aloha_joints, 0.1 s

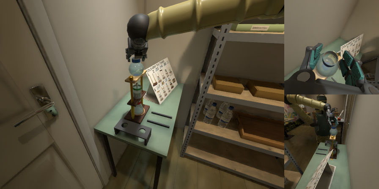R joints 145 28 60 112 79 59 83, 760 -4 1113, 81 7 -58, 9 -100 0, 64. Torso joints 404. Head -3 33. Camera 140 -5 1273, 84 -4 -55, -5 -100 0
[2.538, 0.496, 1.053, 1.963, 1.381, 1.027, 1.452, 0.57, 0.404, -0.052, 0.576]

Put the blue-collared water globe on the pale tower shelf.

[2.574, 0.519, 1.079, 2.004, 1.414, 1.060, 1.452, 0.71, 0.404, -0.051, 0.576]
